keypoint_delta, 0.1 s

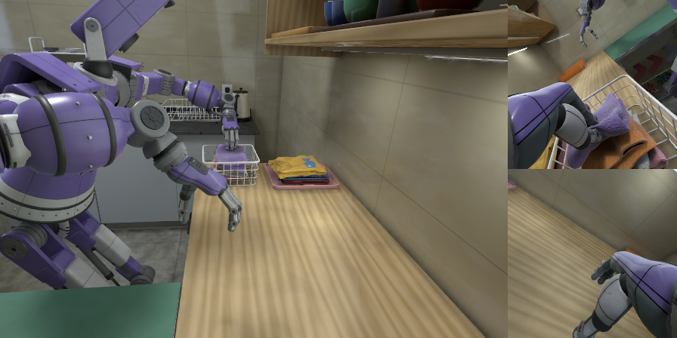R -81 325 512, 0 100 0, 100 0 0, 83, tips 15 -2 124, 21 95 125, 4 96 126, -12 96 122. L -93 402 1206, 6 97 -24, -23 25 94, 2, tips 16 -35 125, 22 -52 126, 4 -51 127, -13 -47 122. Base. Camera 528, 1 38 92, 100 -4 0

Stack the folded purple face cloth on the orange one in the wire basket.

R500500500505500500496500500t500501500i500500500m500500500r500500500 L500508501498500505496504513t505457476i496528485m501516491r500500500 B500500500
